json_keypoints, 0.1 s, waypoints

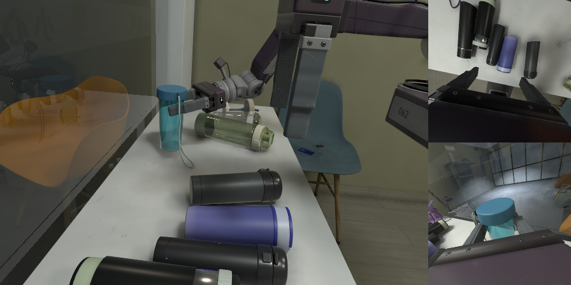R 682 -235 148, 84 50 -19, 52 -86 1, 65. L 454 118 265, 0 0 -100, 0 -100 0, 110. Camera 538 484 371, 2 -92 -40, -100 -6 8
{"right": {"points": [580.5, -295.1, 171.0, 659.7, -198.3, 147.4, 703.5, -271.1, 148.3]}, "left": {"points": [454.4, 117.8, 385.3, 454.3, 52.9, 265.2, 454.3, 182.9, 265.4]}}

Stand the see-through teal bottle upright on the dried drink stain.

{"right": {"points": [604.4, -304.5, 155.3, 687.7, -213.3, 131.7, 725.2, -278.3, 132.5]}, "left": {"points": [454.5, 118.1, 385.0, 454.3, 53.1, 265.0, 454.3, 183.1, 265.0]}}
